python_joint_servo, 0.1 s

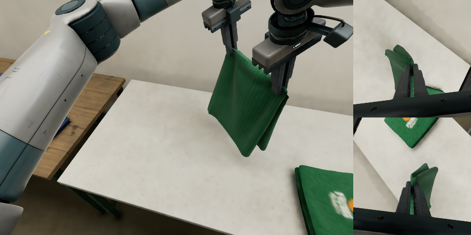R joints 124 42 -107 124 -80 101 53, 510 -280 441, 16 -37 -92, -36 84 -40, 8. L joints 98 -4 -76 59 90 -82 -93, 712 -193 443, 16 -36 -92, 36 -84 40, 8. Torso joints 814. Base. Head 0 48. Camera 136 -3 738, 67 0 -75, 0 -100 0
right.servo_j([2.168, 0.731, -1.864, 2.170, -1.393, 1.767, 0.929])
right.gripper.move(0.008)
left.servo_j([1.702, -0.069, -1.322, 1.025, 1.577, -1.433, -1.629])
left.gripper.move(0.008)
torso.move(0.814)
base.move(0.000, 0.000, 0.000)
head.move(0.000, 0.838)

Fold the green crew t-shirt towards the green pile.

right.servo_j([2.193, 0.719, -1.898, 2.167, -1.382, 1.747, 0.952])
right.gripper.move(0.007)
left.servo_j([1.697, -0.074, -1.317, 1.013, 1.578, -1.421, -1.661])
left.gripper.move(0.007)
